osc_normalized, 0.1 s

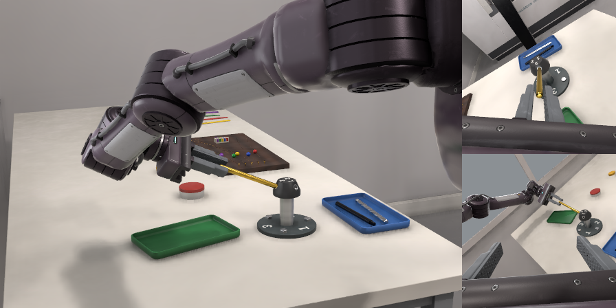R 410 -71 311, 29 91 -28, 82 -39 -42, 110. L 631 303 144, 15 -89 -42, -84 11 -53, 14. Camera -498 449 477, 95 -14 -26, -15 -99 -2

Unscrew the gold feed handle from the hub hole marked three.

[0.000, 0.000, 0.000, 0.000, 0.000, 0.000, -1.00, 0.000, 0.000, 0.000, 0.000, 0.000, 0.000, 1.00]
